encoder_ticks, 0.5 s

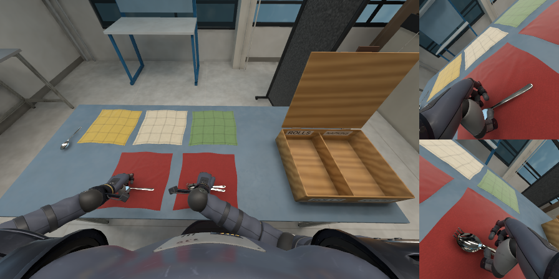R joints 3 6 -63 104 -30 -89 72, 338 34 26, 0 1 -100, 98 -19 0, 10, tips 18 29 107, 19 65 108, 7 43 72, -10 41 61, -22 40 56. L joints -31 72 -20 113 1 -29 71, 335 388 18, 0 0 -100, -100 2 0, 10, tips 17 -29 106, 18 -65 108, 6 -43 72, -10 -41 62, -22 -40 56. Torso joints 834. Base. Head 0 54. Camera 123 1 715, 58 0 -81, 0 -100 0
2078,2111,1333,3234,1704,1036,2863,10,18,29,107,19,65,108,7,43,72,-10,41,61,-22,40,56,1693,2865,1815,3337,2061,1717,2855,10,17,-29,106,18,-65,108,6,-43,72,-10,-41,62,-22,-40,56,834,0,0,2048,2048,2666

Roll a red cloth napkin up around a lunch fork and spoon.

2078,2180,1330,3371,1746,1000,2784,11,18,28,107,19,65,108,7,44,73,-10,41,64,-21,40,59,1616,2932,1877,3462,2050,1645,2906,10,17,-28,106,18,-65,108,6,-43,74,-10,-41,66,-22,-40,58,834,0,0,2048,2047,2666
